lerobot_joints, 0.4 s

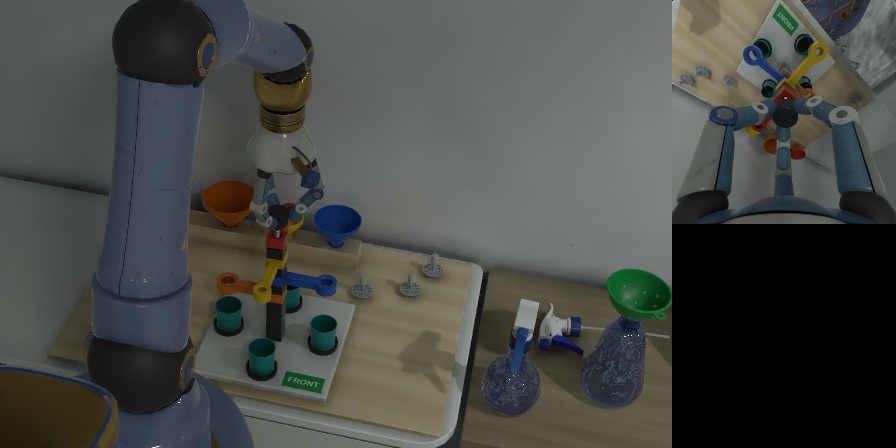R joints 1 11 -7 113 2 56 -108, 447 -45 262, 0 0 -100, -18 98 0, 24, tips 0 -19 146, 18 10 146, -18 10 146. Torso joints 588. Base. Camera -650 -339 1140, 77 15 -62, 23 -97 5
{"j1.pos": 0.8, "j2.pos": 11.3, "j3.pos": -6.7, "j4.pos": 112.6, "j5.pos": 1.7, "j6.pos": 56.3, "j7.pos": -108.4, "grip.pos": 17, "thumb_x.pos": 0.0, "thumb_y.pos": -18.5, "thumb_z.pos": 145.6, "index_x.pos": 18.1, "index_y.pos": 9.9, "index_z.pos": 145.8, "middle_x.pos": -18.4, "middle_y.pos": 9.6, "middle_z.pos": 145.8, "t1.pos": 588.2, "forward.pos": 0.0, "left.pos": 0.0, "turn_left.pos": 0.0}

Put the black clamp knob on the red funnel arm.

{"j1.pos": 0.9, "j2.pos": 12.2, "j3.pos": -6.6, "j4.pos": 113.5, "j5.pos": 1.8, "j6.pos": 54.5, "j7.pos": -108.5, "grip.pos": 7, "thumb_x.pos": 0.0, "thumb_y.pos": -11.1, "thumb_z.pos": 142.4, "index_x.pos": 8.1, "index_y.pos": 3.9, "index_z.pos": 140.8, "middle_x.pos": -8.1, "middle_y.pos": 4.0, "middle_z.pos": 140.9, "t1.pos": 588.2, "forward.pos": 0.0, "left.pos": 0.0, "turn_left.pos": 0.0}
